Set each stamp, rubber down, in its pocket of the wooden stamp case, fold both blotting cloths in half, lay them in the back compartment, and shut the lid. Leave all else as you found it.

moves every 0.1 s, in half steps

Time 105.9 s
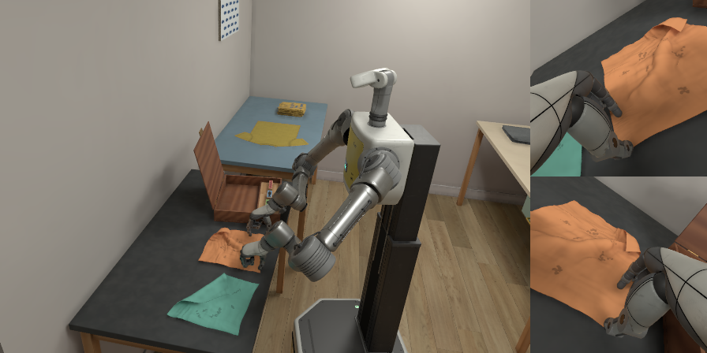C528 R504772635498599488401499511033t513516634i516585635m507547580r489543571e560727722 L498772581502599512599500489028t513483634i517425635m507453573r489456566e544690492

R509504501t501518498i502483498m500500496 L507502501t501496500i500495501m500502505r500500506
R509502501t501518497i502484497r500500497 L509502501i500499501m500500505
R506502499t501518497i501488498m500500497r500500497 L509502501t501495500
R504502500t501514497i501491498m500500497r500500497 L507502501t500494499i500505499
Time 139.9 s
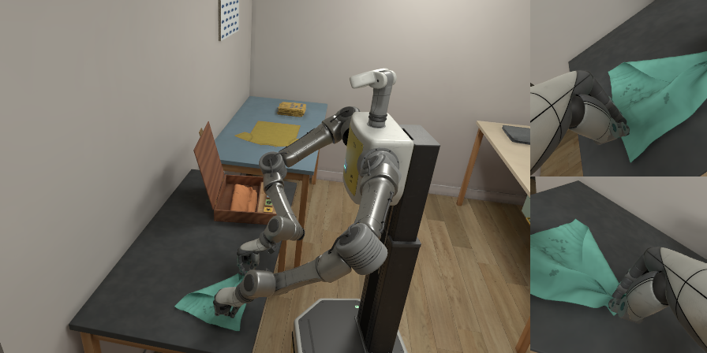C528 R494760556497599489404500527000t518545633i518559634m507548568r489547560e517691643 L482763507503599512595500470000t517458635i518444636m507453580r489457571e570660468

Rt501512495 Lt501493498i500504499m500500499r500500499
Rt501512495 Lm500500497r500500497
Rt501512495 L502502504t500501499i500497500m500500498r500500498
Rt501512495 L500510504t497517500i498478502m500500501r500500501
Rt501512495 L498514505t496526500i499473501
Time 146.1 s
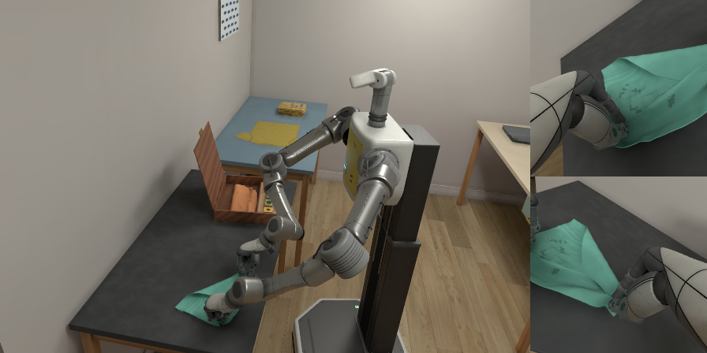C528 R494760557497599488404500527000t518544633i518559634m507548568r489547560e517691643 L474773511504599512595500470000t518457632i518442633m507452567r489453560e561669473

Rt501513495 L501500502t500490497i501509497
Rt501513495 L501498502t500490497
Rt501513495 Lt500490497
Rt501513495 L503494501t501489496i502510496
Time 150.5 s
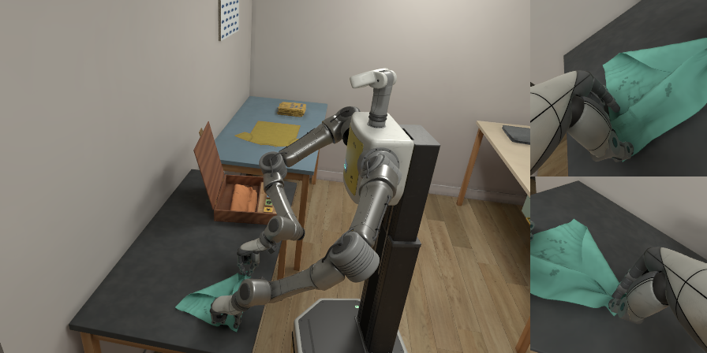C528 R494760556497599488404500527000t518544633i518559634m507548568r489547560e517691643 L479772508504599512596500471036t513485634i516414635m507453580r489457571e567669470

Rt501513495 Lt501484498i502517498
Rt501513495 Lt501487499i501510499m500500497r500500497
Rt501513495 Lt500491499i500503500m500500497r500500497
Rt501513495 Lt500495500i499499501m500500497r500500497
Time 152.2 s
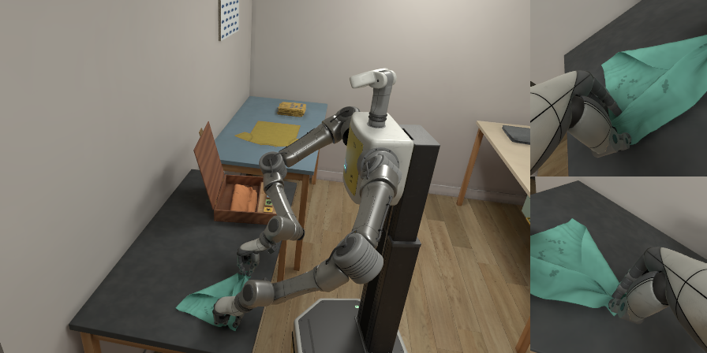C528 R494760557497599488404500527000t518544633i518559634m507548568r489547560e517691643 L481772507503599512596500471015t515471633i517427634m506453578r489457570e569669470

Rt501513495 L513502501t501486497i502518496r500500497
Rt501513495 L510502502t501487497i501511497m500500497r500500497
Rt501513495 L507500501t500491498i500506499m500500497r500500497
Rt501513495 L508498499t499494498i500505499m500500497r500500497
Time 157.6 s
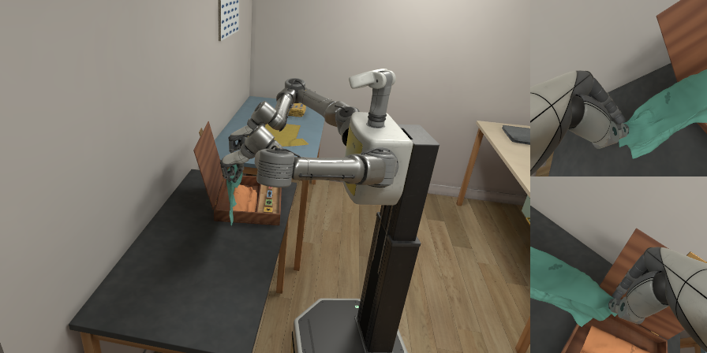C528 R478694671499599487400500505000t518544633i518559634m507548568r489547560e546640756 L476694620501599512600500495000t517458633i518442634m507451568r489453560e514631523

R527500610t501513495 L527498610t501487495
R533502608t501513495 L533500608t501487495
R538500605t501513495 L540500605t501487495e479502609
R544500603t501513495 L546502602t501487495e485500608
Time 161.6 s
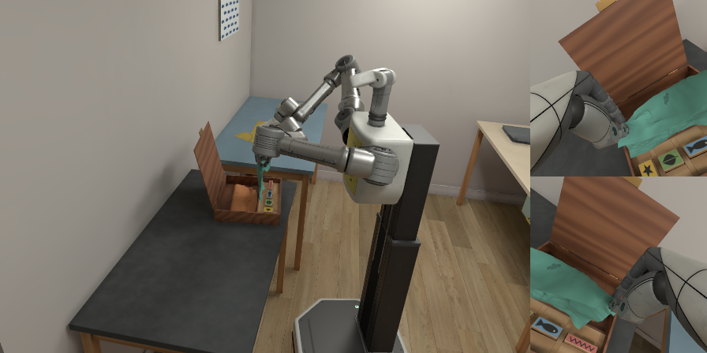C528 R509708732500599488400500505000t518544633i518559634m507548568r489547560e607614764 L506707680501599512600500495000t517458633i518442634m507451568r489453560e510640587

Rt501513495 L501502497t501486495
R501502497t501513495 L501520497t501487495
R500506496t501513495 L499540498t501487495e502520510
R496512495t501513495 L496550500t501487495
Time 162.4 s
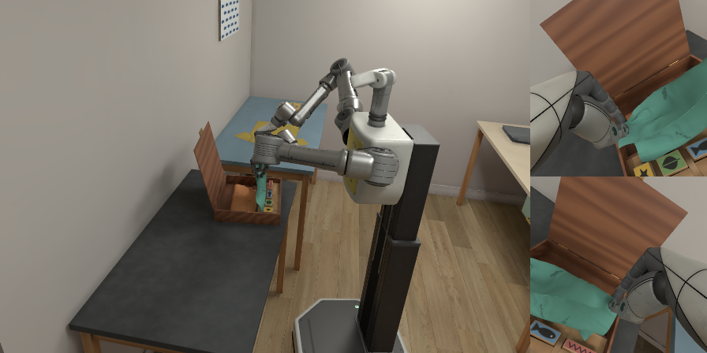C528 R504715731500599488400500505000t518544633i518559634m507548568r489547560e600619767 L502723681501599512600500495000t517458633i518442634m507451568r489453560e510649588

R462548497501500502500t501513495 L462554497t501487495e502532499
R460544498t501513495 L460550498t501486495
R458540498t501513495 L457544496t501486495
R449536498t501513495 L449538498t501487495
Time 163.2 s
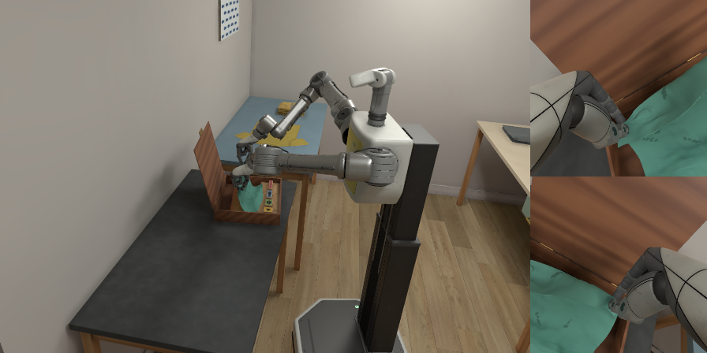C528 R481731732500599487400500505000t518544633i518559634m507548568r489547560e577636769 L479740681501599512600500495000t517458633i518442634m507451568r489453560e511660589

R431516501t501513495 L431516501t501487495e509520516
R430514499t501513495 L431514501t501487495e510522524
R436518499t501513495 L435514500t501487495
R467532499t501513495 L465516500t501486495
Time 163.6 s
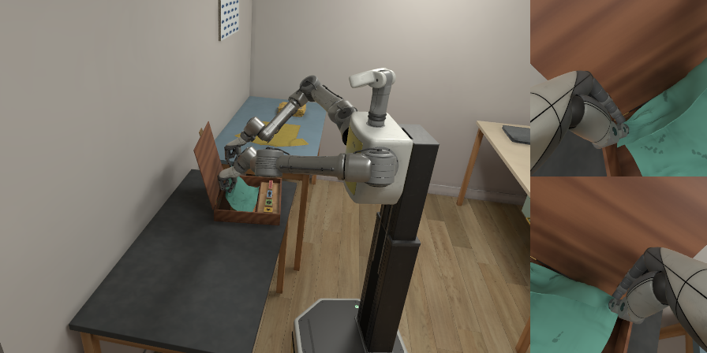C528 R468735732500599487400500505000t518544633i518559634m507548568r489547560e564641766 L466744682501599512600500495000t517458633i518442634m507451568r489453560e512664592

R504544498t501513495 L504518498t501486495e508532503
R540540498t501513495 L540512496t501486495e503538492
R559528496t501513495 L559504495t501487495
R561520496t501513495 L560500494t501487495
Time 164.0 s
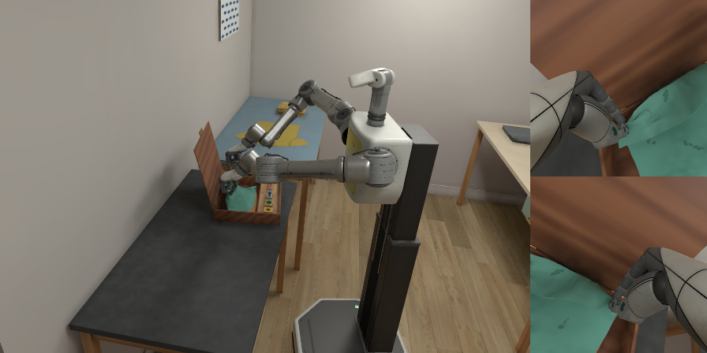C528 R471743732499599488400500505000t518544633i518559634m507548568r489547560e567647767 L469747682500599512600500495000t517458633i518442634m507451568r489453560e513669590

R552516495t501513495 L553502497t501487495
R532510497t501513495 L532500499t501486495
R513504499t501513495 Lt501486495
Rt501513495 Lt501487495
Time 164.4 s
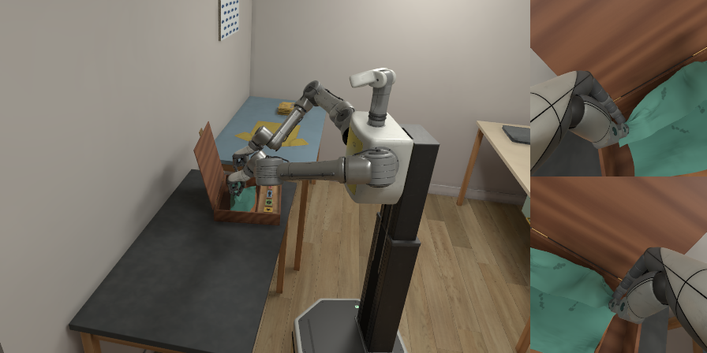C528 R478746732499599488400499505000t518544633i518559634m507548568r489547560e571648768 L476748681500599512600501495000t517458633i518442634m507451568r489453560e512670588

Rt501513495 L501498497t501487495
Rt501513495 Lt501487495
Rt501513495 Lt501486495
R506496498t501513495 Lt501486495
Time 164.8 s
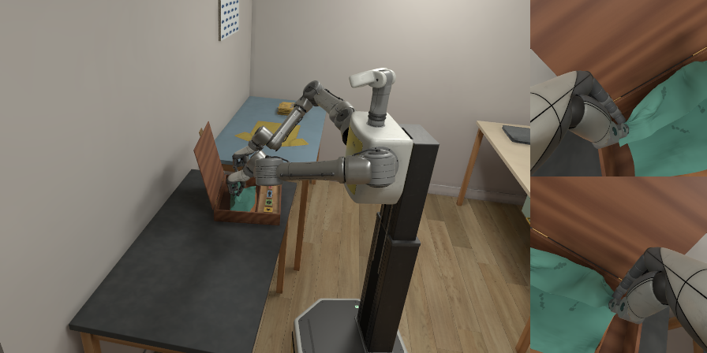C528 R478746732499599488400500505000t518544633i518559634m507548568r489547560e571648768 L476748681500599512600500495000t517458633i518442634m507451568r489453560e512670588

Rt501513495 L504496498t501487495
R504498498t501513495 Lt501487495
Rt501513495 Lt501487495
Rt501513495 Lt501486495
Rt501513495 Lt501486495
R511502495t501513495 L511502495t501487495
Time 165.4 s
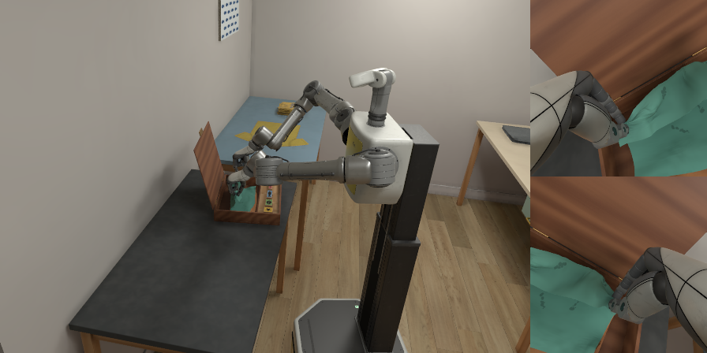C528 R478746732499599488400500505000t518544633i518559634m507548568r489547560e571647768 L476748681501599512600500495000t517458633i518442634m507451568r489453560e512670588

R527514491t501513495 L527508491t501487495
R541526489t501513495 L540512487t501487495e499504494
R551534487t501513495 L550516485t501486495
R555538485t501513495 L552518484t501486495
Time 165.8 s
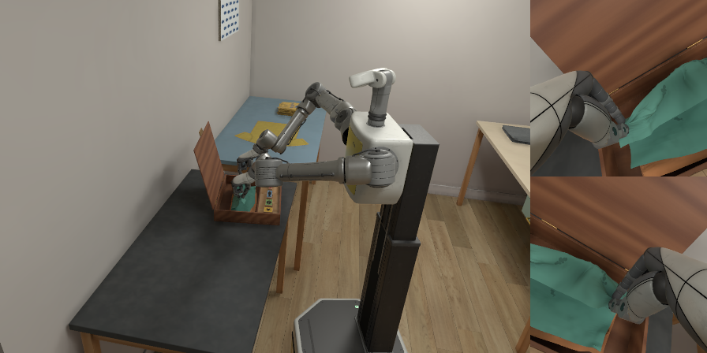C528 R485751730499599488400500505000t518544633i518559634m507548568r489547560e575650770 L483750679500599512600500495000t517458633i518442634m507451568r489453560e512671586

R552540484t501513495 L548522486t501487495
R538536488t501513495 L528524488t501487495
R517530493t501513495 L499528492t501487495
R500526496t501513495 L476530495t501486495
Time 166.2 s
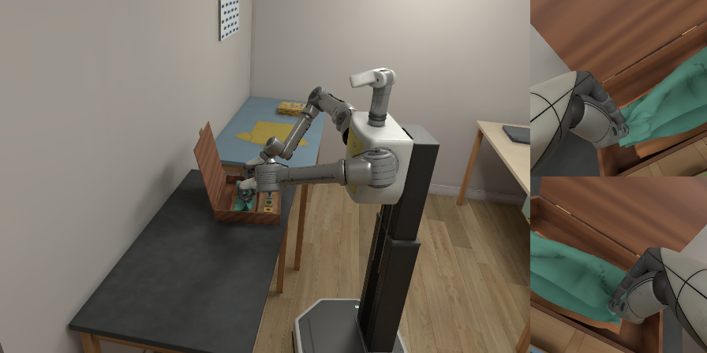C528 R493758728499599488400500505000t518544633i518559634m507548568r489547560e578656770 L489755677500599512600500495000t517458633i518442634m507451568r489453560e513675585

R494524496t501513495 L466530497t501486495e507514512
R493522499t501513495 L464528498t501487495e509520511
R495520498t501513495 L467526499t501487495e514534507
R497514497t501511496i502490496 L475520498t501488496i502511496e514540503
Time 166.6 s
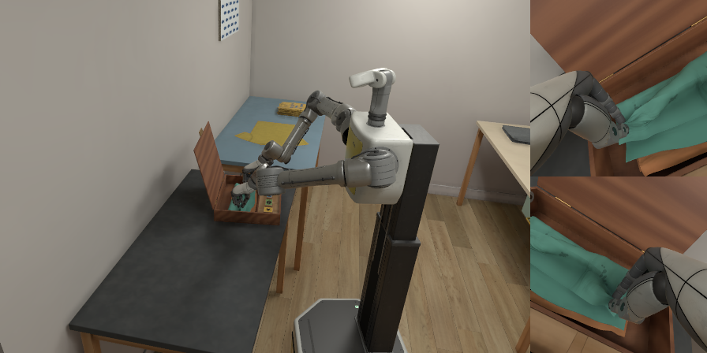C528 R491764728499599488400500505000t518544633i518559634m507548568r489547560e577661770 L481762677501599512600500495000t517458633i518442634m507451568r489453560e515680586

Rt499501499i500499499m500500503r500498504 Lt499498499i500501499m500500502r500502504e510524502
Rt498489501i499510501m500497507r500497508 L498500496t498509501i499490501m500501506r500501507
Rt497484501i498514501m499499511r500499508 Lt497514501i498485501m500501507r500503509
R502498499t497484502i498514502r500499506 Lt497515501i498485501r500502507
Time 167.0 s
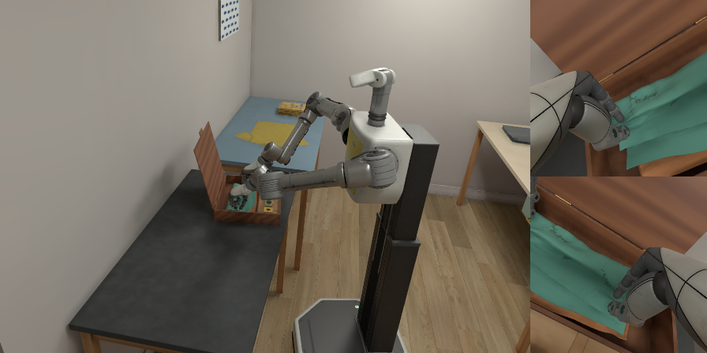C528 R491765727499599488400500505004t516536633i517567635m507546575r489544567e576662769 L479764677501599512600500495005t516465634i517434635m507452573r489455567e516683586

Rt498491501i499507501r500499504 Lt499508501i499492501m500500503
Rm500500502 Lm500500502r500500502
Rm500500501 Lm500500502
Lm500500502
Lm500500502
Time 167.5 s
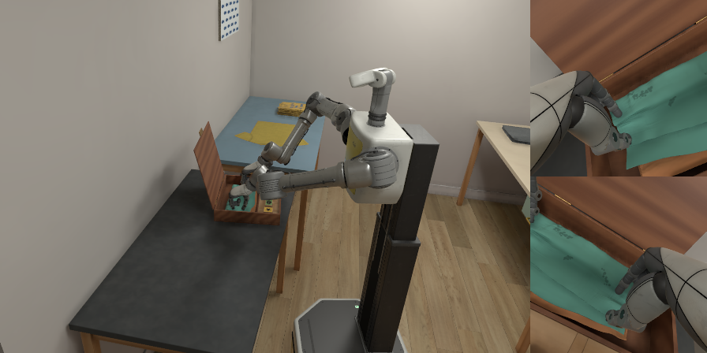C528 R491765728499599488400500505017t515527634i516574636m507547580r489543571e576662769 L479764677501599512600500495017t515473635i516426636m507452577r489456571e516683586

Rt500501500 Lm500500502
L502496499m500500502
R502496499 Lm500500502
hold
R501494497 L503494497
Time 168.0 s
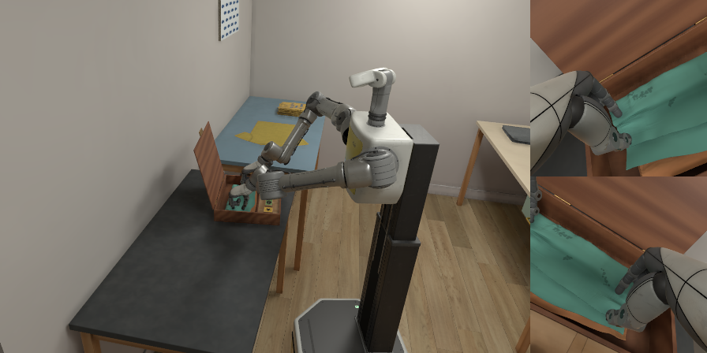C528 R490765728499599488400500505016t515528634i516574636m507547580r489543571e576661769 L479763677501599512600500495017t515473635i516426636m507453579r489456571e516683586

R503492497 L503492497m500500501
R503492497 L502492499
L502494499
R502496499
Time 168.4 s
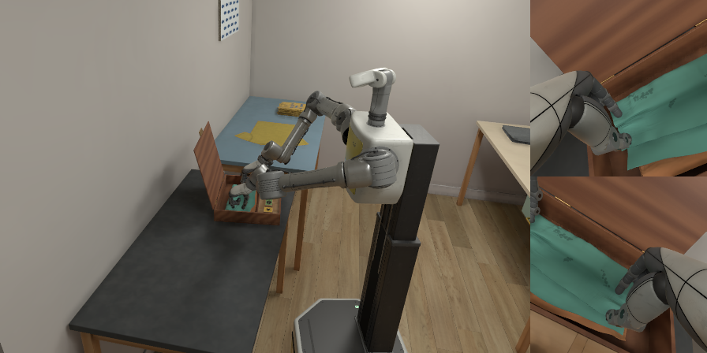C528 R491764727499599488400500505016t515528634i516574636m507547580r489543571e576661769 L479762677500599512600500495017t515473635i516426636m507453580r489456571e515682585

hold
hold
hold
R502474499498500501500 L504474498
R502448499494500501500 L503446497
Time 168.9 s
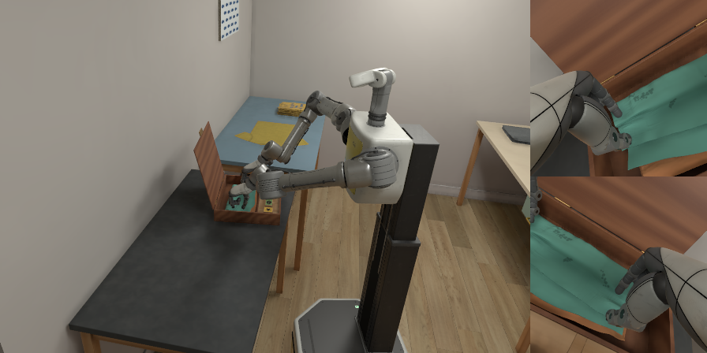C528 R491764728499599488400500505016t515528634i516574636m507547580r489543571e577659770 L479762677501599512600500495017t515473635i516426636m507453580r489456571e515681585

R499418498490500502500 L502418488500502500500e478448483
R497402497488498503500 L500406474498508501500e471434469
R487392495487498501500 L497412447496518502500e469434437
R477392492486500502500 L496432419494528501500e472440408
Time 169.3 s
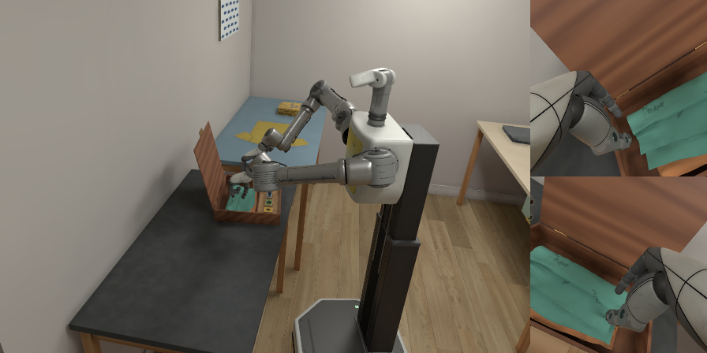C528 R490747728498598481400499504016t515528634i516574636m507547580r489543571e580645770 L479746674500599512600501491017t515473635i516426636m507453580r489456571e509669577

R464394487486500502500 L494454398494534501500e478446392
R459398485486500502500 L492468390492536501500e487450384
R454400485486500504500 L493476388492538501500e495452387
R455402486488500503500 L494478389492538501500e504452387
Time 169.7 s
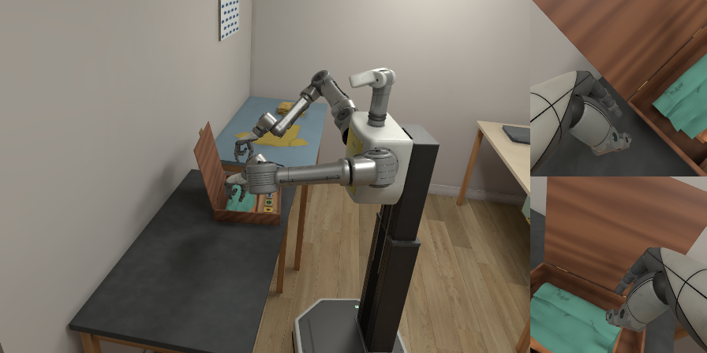C528 R480722724496595469400497505016t515528634i516574636m507547580r489543571e580633769 L477736651501600506593501464017t515473635i516426636m507453580r489456571e506659553

R454400485488500503500 L495478391492538501500e511450393
R454400483487500501500e487484495 L497480395494536501500e517450402
R454402485487500501500e481480491 L496484415496528500500
R456402484486500502500e477472488 L498486438496520500500
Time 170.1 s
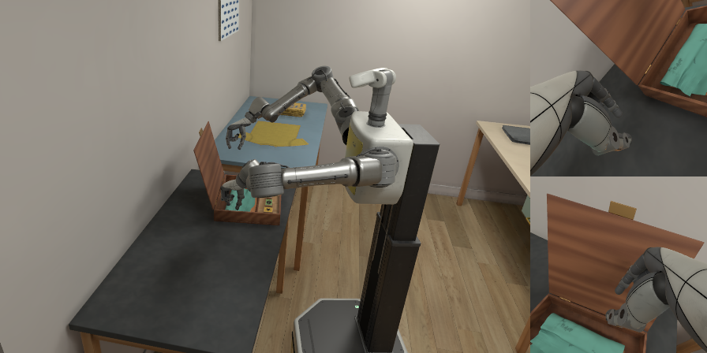C528 R470702721495592461400497504016t515528634i516574636m507547580r489543571e578628767 L476732630500600501582501443017t515473635i516426636m507453580r489456571e509649532

R454398483486500504500 L499494468
R454402483487500501500 L502498488500504500500
R452402484487500501500
R447406483488500503500t500499500i500501500
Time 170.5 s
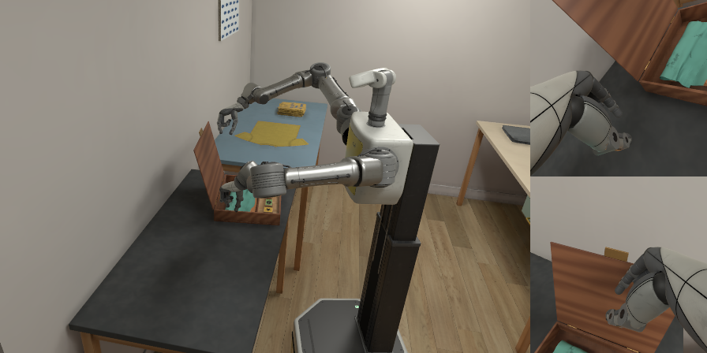C528 R460682718494587452400495505016t515528634i516574636m507547580r489543571e573624765 L475732626500600500579501439017t515473635i516426636m507453580r489456571e510647529

R434422478488500503500t499496500i500504500
R418444476490500502500
R407478475 L501498497
R407502476
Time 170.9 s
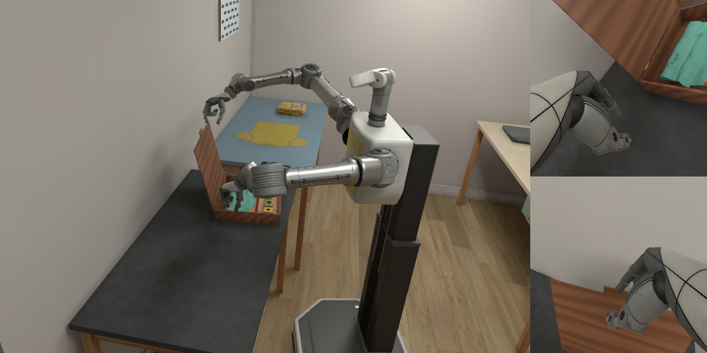C528 R443670714493584446400495504021t514524634i516577636m507547580r489543571e559625760 L475732626500600500579500439017t515473635i516426636m507453580r489456571e510647529

R428514483e424518465
R450512489499502503500e444512471
R478506494
R497500497
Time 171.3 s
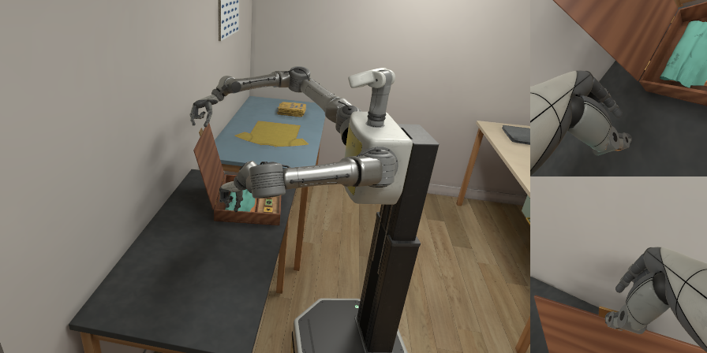C528 R431673711493583445400495505022t514524634i516578636m507547580r489543571e548627755 L475732626500600500579500439017t515473635i516426636m507453580r489456571e510647529

R504498498
hold
hold
hold
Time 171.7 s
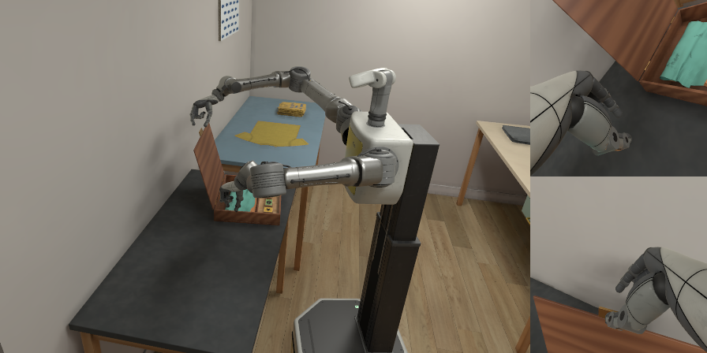C528 R431673711492583445400494505022t514524634i516578636m507547580r489543571e548627755 L475732626500600500579500439017t515473635i516426636m507453580r489456571e510647529

L501500497
R503498497 L501500497
hold
hold
R503514497502500499500
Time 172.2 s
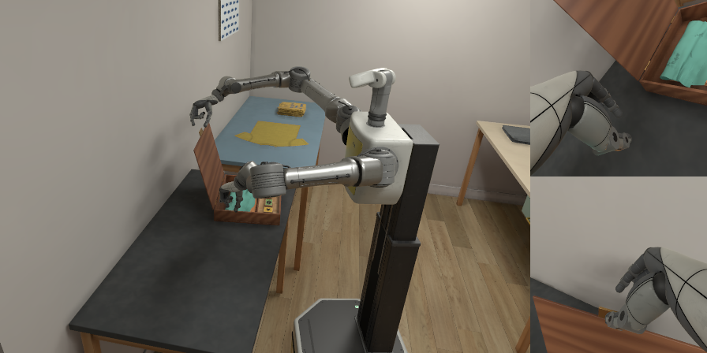C528 R431673711492583445400494505022t514524634i516578636m507547580r489543571e548627755 L475732626500600500579500439017t515473635i516426636m507453580r489456571e510647529

R505530496t501504500i500497500
R507536497t501507500i500494500
R507532497i500494500
R510526498t501506500i500494500
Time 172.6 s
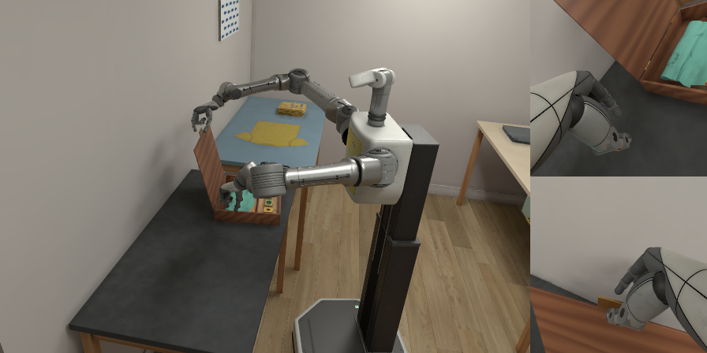C528 R431680711493584446400495505014t515529634i516573636m507547580r489543571e548629755 L475732626500600500579500439017t515473635i516426636m507453580r489456571e510647529

R510520498t500502499i500497499
R518510497t501507498i501492498m500500499r500500499
R526498495502500504500t500502500i500497500m500500501r500500501
R542488497502500510500t500504499i500495499m500500499r500500499
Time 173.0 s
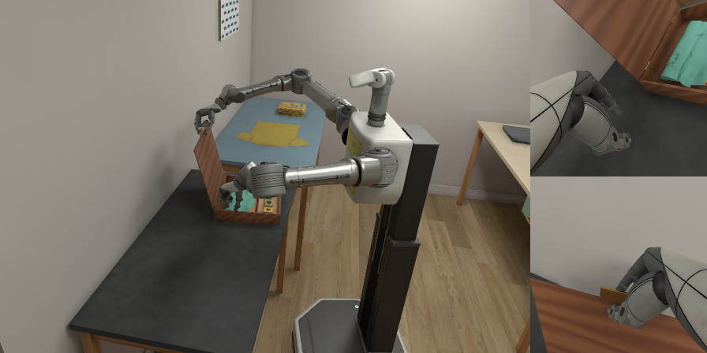C528 R434683711492584446400494505005t516535633i517567635m507547580r489543571e550630757 L475732626500600500579500439017t515473635i516426636m507453580r489456571e510647529

R559486496502500514500t500508498i501491498m500500497r500501497
R579486497501500517500t500499501i499500500m500500501r500501500
R592488496500500520500i499503501m500500501r500500501
R591494494500500520500t499494502i499507502m500500502
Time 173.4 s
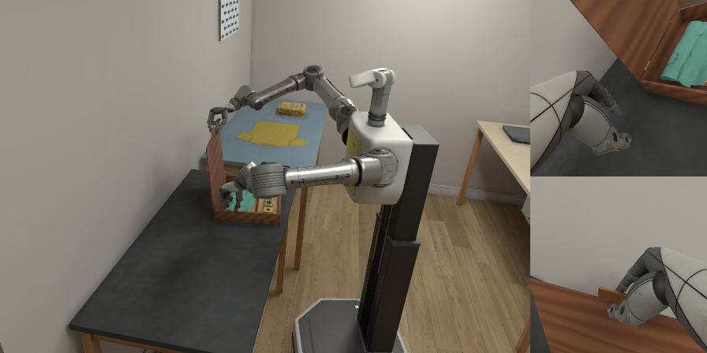C528 R451680711480583448402480505005t516535634i516567635m507547580r489544571e566627764 L475732626500600501579500439017t515473635i516426636m507453580r489456571e510647529

R581500492499498518500
R570504492498498516500i500501500
R555506492498498512500i500499500
R543508493498498510500
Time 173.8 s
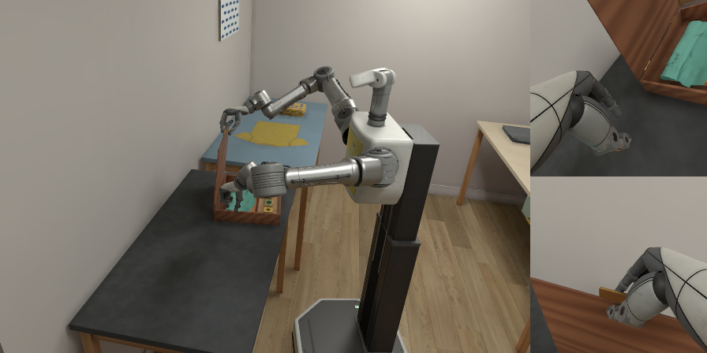C528 R463680710472581448405469505008t516534635i517568636m507547580r489543571e580629768 L475732626500600500579500439017t515473635i516426636m507453580r489456571e510647529

R534506494499498507500i500499500
R533508497499500507500
R533504497499500507500
R536506498499500507500
